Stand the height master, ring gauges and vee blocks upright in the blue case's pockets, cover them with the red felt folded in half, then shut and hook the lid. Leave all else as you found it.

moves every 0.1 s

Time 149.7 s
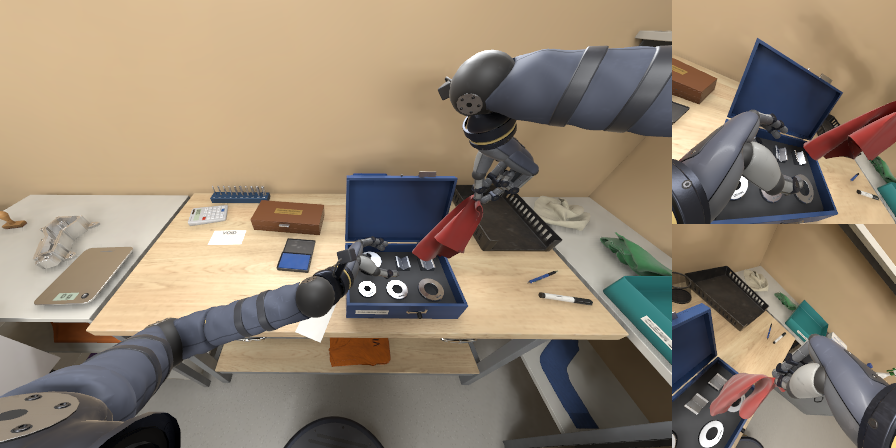C543 R573566343500600500599500514000t515542624i524549625m504548625r490543556l478542551e603512281 L533611338591537516517499402072t515497624i524410626m506410626r490460566l478461559e418617290 E510543

hold
hold
hold
hold
hold
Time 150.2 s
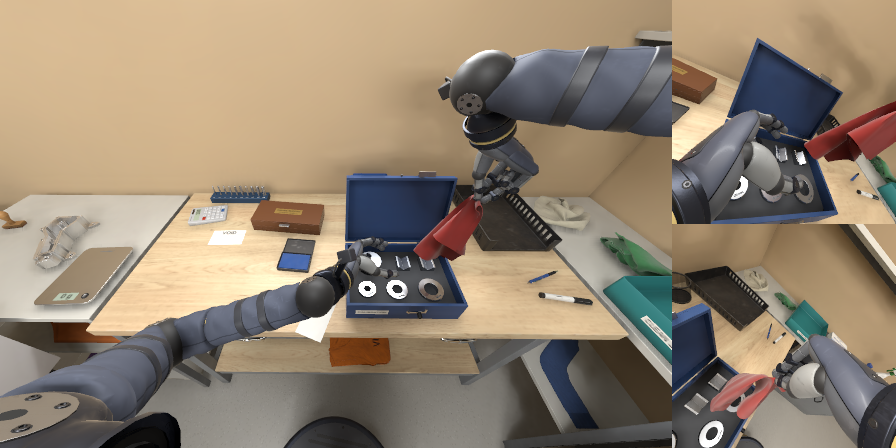C543 R573566343500600500599500514000t515542624i524549625m504548625r490543556l478542551e603512281 L533611338591537516517499402072t515497624i524410626m506410626r490460566l478461559e418617290 E510543

hold
hold
hold
hold
L514500507501497499500
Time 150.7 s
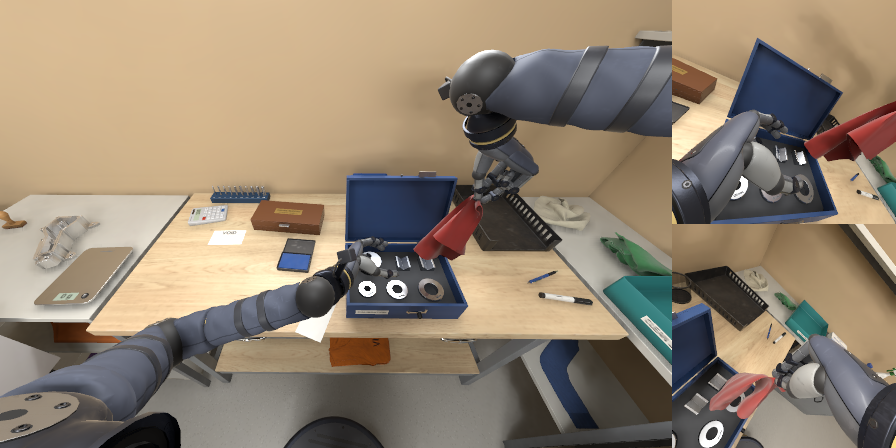C543 R573566343500600500599500514000t515542624i524549625m504548625r490543556l478542551e604512281 L533611338591537517518500402072t515497624i524410626m506410626r490460566l478461559e418617290 E510543

L528502514501495498500e536511505
L534503517501494498500e541510505
L533503516501494498500e540508502
L530504513501495498500e536506500
L525505510501496499500e530503501
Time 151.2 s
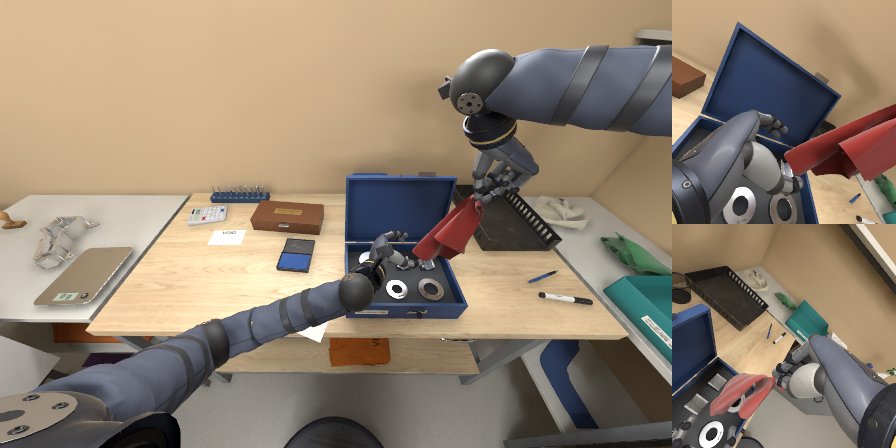C543 R573566343500600500599500514000t515542624i524549625m504548625r490543556l478542551e603512281 L550612347591533526527501404072t515497624i524410626m506410626r490460566l478461559e438621291 E510543

L521505508
L520506506
L519507506
L517506505
L510504503
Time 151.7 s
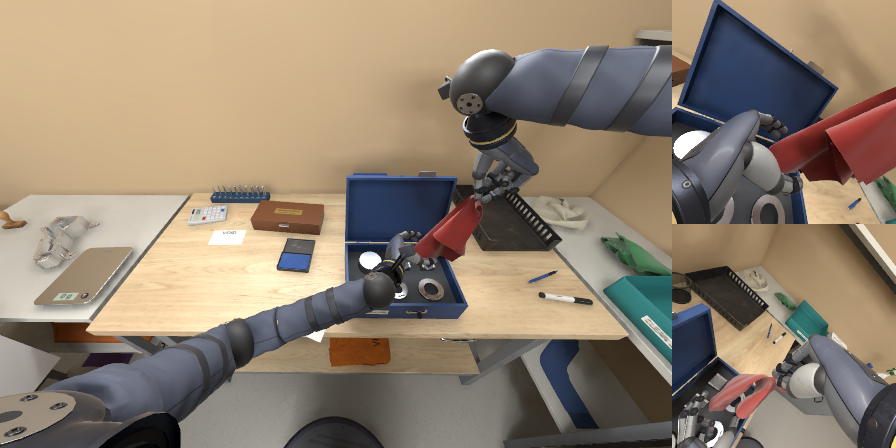C543 R573566343500600500599500514000t515542624i524549625m504548625r490543556l478542551e603512281 L561616350590533527528501404072t515497624i524410626m506410626r490460566l478461559e449622292 E510543

hold
hold
hold
hold
hold
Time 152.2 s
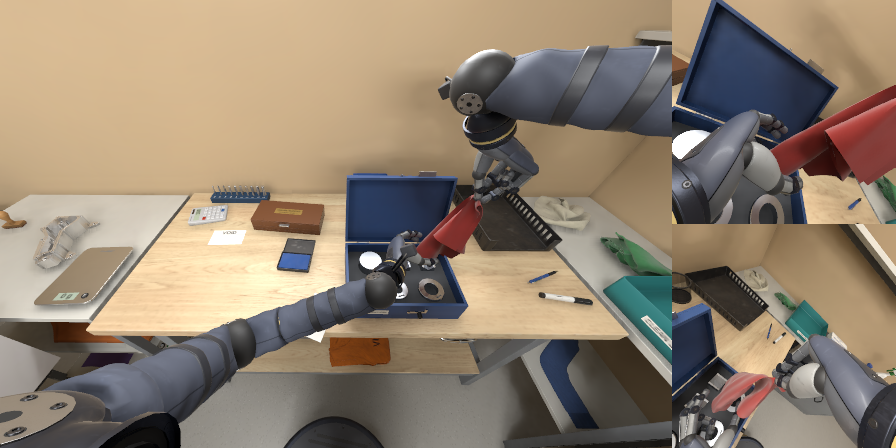C543 R573566343500600500599500514000t515542624i524549625m504548625r490543556l478542551e604512281 L561616350590533527529501404072t515497624i524410626m506410626r490460566l478461559e450622292 E510543

hold
hold
L500499500
hold
hold
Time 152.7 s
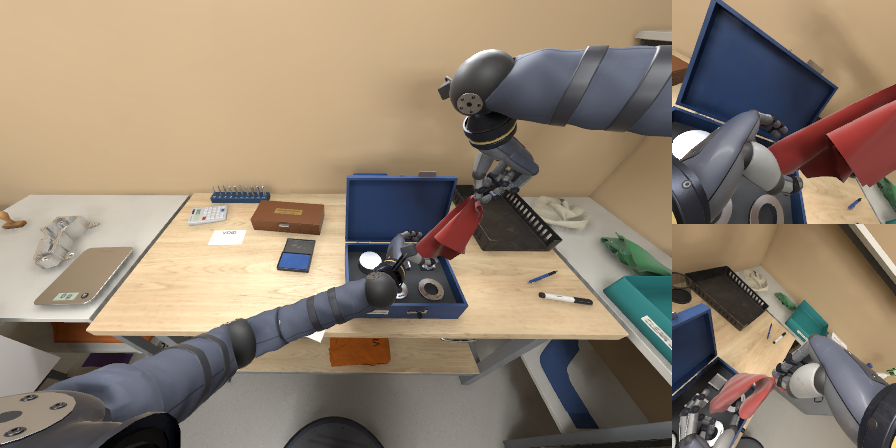C543 R573566343500600500599500514000t515542624i524549625m504548625r490543556l478542551e604512281 L561616350590533527529501404072t515497624i524410626m506410626r490460566l478461559e450622292 E510543

hold
hold
L500500499500500499500
hold
L500500500
